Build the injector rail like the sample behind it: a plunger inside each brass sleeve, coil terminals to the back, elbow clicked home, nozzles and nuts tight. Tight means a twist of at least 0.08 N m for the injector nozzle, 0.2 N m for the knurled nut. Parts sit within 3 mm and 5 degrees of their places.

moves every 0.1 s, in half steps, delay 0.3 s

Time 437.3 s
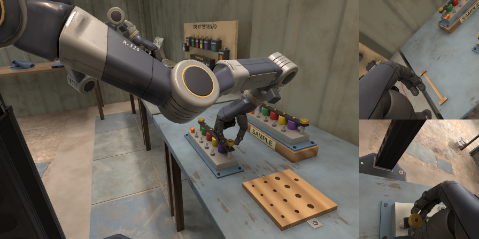C524 R534583391500600500402500518017t515529624i524561626m506561625r490543556l478542551e506531345 L465542490500600500401500483032t515477624i523429626m506430625r490459566l479461559e395552478

R506510502500548500500
R506506502500590500500
R504504501500612500500
R504504501500616500500t504513496m500493497
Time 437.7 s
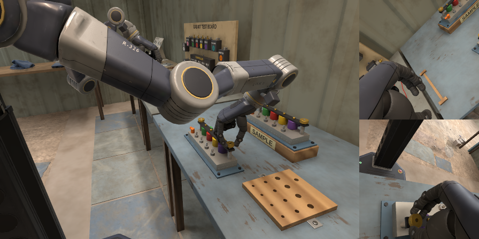C524 R534584391500600500406500533017t513530624i525560626m506562626r490543556l478542551e504534342 L465543490500600500401500483032t515477624i523429626m506430625r490459566l479461559e395552478

R504504501500616500500e400586444
R504504501500616500500
R503502502500616500500
R503502502500616500500
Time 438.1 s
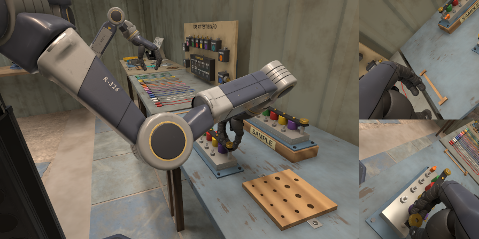C524 R534584391500600499462501593016t513530624i525560626m506562626r490543556l478542551e489551329 L465543490500600500401500483032t515477624i523429626m506430625r490459566l479461559e395552478

R503502502500616500500
R503502502500614500500
R503502502500610500500
R503502502498606499500t505513496i497490496
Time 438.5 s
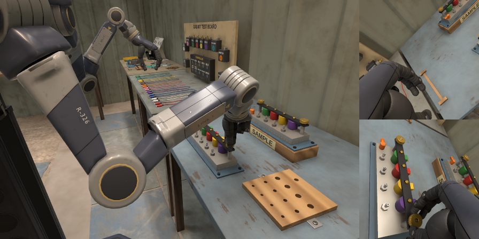C524 R534584391499600500547501588016t513530624i525560626m506562626r490543556l478542551e468562329 L465542490500600500401500483032t515477624i523429626m506430625r490459566l479461559e395552478

R502502504498606499500
R502504504500606500500
R503504502500608500500
R503502502499612502500
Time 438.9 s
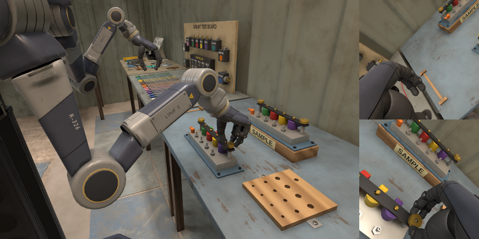C524 R534584391500600500596500527017t514529624i524560625m506562626r490543556l478542551e462565334 L465542490500600500401500483032t515477624i523429626m506430625r490459566l479461559e395552478

R502502504499614502500e562470561
R504502505497616500500
R505500504497596500500e527470575
R504500505500564500500e484486573
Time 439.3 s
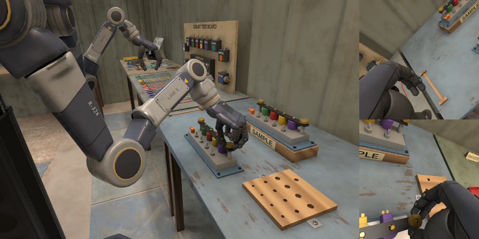C524 R534584391500600501585501447017t515529624i524560625m506561625r490543556l478542551e473560344 L465542490500600500401500483032t515477624i523429626m506430625r490459566l479461559e395552478

R504500505500544500500e462496569
R505502504499538502500e460492565
R505502504499536502500e466486559 L503504502
R505502504500536500500e472484554
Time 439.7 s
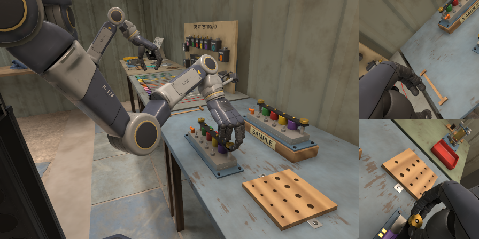C524 R534584391501600500545500410016t515529624i524559625m506561625r490543556l478542551e474555361 L465542490500600500401500483032t515477624i523429626m506430625r490459566l479461559e395552478

R504502505500530500500e479486542
hold
R504502505500504503500
hold
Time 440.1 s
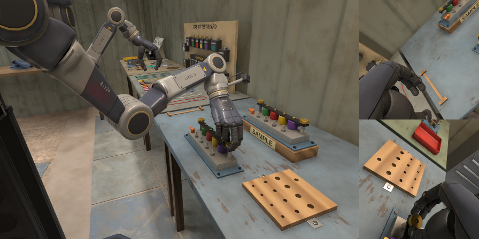C524 R534584391501600500520500402016t515529624i524559625m506561625r490543556l478542551e470550373 L465543490500600500401500483032t515477624i523429626m506430625r490459566l479461559e395552478

hold
R504502505500498500500t502507498i499495498m500497498
R504502505500496500500t500501500i500499500m500499500
R504502505500492500500t500499500i500501500m500501500
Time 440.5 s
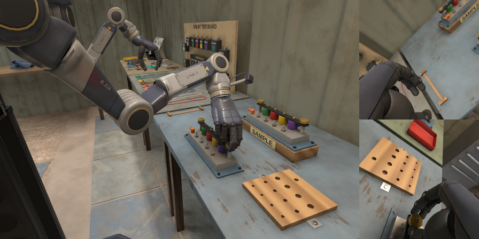C524 R534584391500600500518500402016t515529624i524559625m506561625r490543556l478542551e470549374 L465543490500600500401500483032t515477624i523429626m506430625r490459566l479461559e395552478

R505502504500484500500t500497500i500502500m500502500
R505502504500452500500t500496500i500503500m500503500
R503504502500418500500t500495500i500507500m500506500r500499502l500499501
R500506500500396500500t500498500m500505500r500499504l501498503
